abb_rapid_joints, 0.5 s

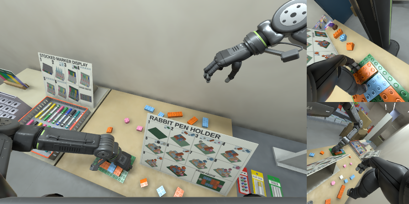R joints 112 66 -99 105 129 -73 -49, 450 -220 421, 0 1 -100, 7 100 1, 51, tips 13 7 105, 20 71 105, 6 71 105, -8 34 56, -18 33 50. L joints 63 50 -118 121 56 -46 -33, 263 158 33, 13 29 -95, 38 87 32, 40, tips 13 -13 104, 19 -65 105, 5 -66 105, -8 -33 55, -18 -32 50. Torso joints 819. Base. Head 0 52. Camera 129 0 703, 62 0 -78, 0 -100 0
T_ROB_R: MoveAbsJ [112.0,65.8,-99.3,105.1,129.0,-72.5,-49.1], vmax, fine, tool0;
T_ROB_R: g_MoveTo 51.0;
T_ROB_R: Set_thumb [12.8,7.3,104.6];
T_ROB_R: Set_index [19.7,70.9,105.0];
T_ROB_R: Set_middle [5.6,70.9,105.3];
T_ROB_R: Set_ring [-8.3,33.6,55.5];
T_ROB_R: Set_little [-17.8,32.6,50.1];
T_ROB_L: MoveAbsJ [63.0,50.4,-118.5,121.1,55.5,-45.5,-32.7], vmax, fine, tool0;
T_ROB_L: g_MoveTo 40.5;
T_ROB_L: Set_thumb [13.1,-12.6,104.1];
T_ROB_L: Set_index [19.4,-65.3,105.4];
T_ROB_L: Set_middle [4.9,-66.0,105.4];
T_ROB_L: Set_ring [-7.9,-33.3,55.0];
T_ROB_L: Set_little [-17.7,-32.4,49.5];
Set_torso [819.3];
Set_base [0.0,0.0,0.0];
Set_head [0.0,51.6];

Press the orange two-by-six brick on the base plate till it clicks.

T_ROB_R: g_MoveTo 51.1;
T_ROB_R: Set_thumb [12.8,7.6,104.6];
T_ROB_R: Set_middle [5.6,70.8,105.4];
T_ROB_R: Set_ring [-8.4,33.8,55.1];
T_ROB_R: Set_little [-17.6,32.6,50.1];
T_ROB_L: MoveAbsJ [63.3,51.1,-118.7,120.7,56.6,-44.9,-34.3], vmax, fine, tool0;
T_ROB_L: g_MoveTo 40.3;
T_ROB_L: Set_thumb [13.0,-12.5,104.1];
T_ROB_L: Set_index [19.3,-65.4,105.4];
T_ROB_L: Set_ring [-8.0,-33.4,54.8];
T_ROB_L: Set_little [-17.5,-32.5,49.2];
Set_base [0.1,-0.1,0.0];
Set_head [0.2,51.7];
